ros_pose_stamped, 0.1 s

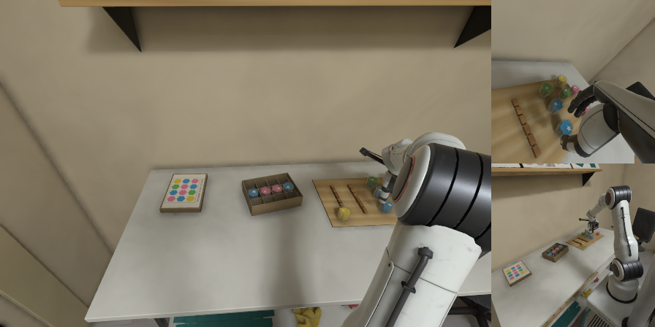R 598 -426 97, 4 -5 -100, 48 -87 6, 54, tips 21 29 177, 34 103 178, 9 104 178, -14 57 94, -30 56 84. Base. Camera 28 150 699, 80 -4 -60, -5 -100 0
pose: {position: {x: 0.5975, y: -0.4262, z: 0.0970}, orientation: {x: 0.968, y: 0.250, z: 0.011, w: 0.027}}
gripper: {position: 0.0538}
thumb: {thumb_x: 0.0210, thumb_y: 0.0288, thumb_z: 0.1770}
index: {index_x: 0.0341, index_y: 0.1035, index_z: 0.1777}
middle: {middle_x: 0.0090, middle_y: 0.1043, middle_z: 0.1780}
ring: {ring_x: -0.0141, ring_y: 0.0573, ring_z: 0.0937}
little: {little_x: -0.0300, little_y: 0.0557, little_z: 0.0843}
base: {forward: 0.0000, left: 0.0000, turn_left: 0.000}

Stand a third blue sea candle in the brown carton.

pose: {position: {x: 0.5949, y: -0.4346, z: 0.0878}, orientation: {x: 0.971, y: 0.238, z: 0.004, w: 0.033}}
gripper: {position: 0.0539}
thumb: {thumb_x: 0.0211, thumb_y: 0.0284, thumb_z: 0.1770}
middle: {middle_x: 0.0089, middle_y: 0.1042, middle_z: 0.1781}
ring: {ring_x: -0.0142, ring_y: 0.0575, ring_z: 0.0928}
little: {little_x: -0.0298, little_y: 0.0557, little_z: 0.0841}
base: {forward: -0.0002, left: -0.0002, turn_left: 0.000}
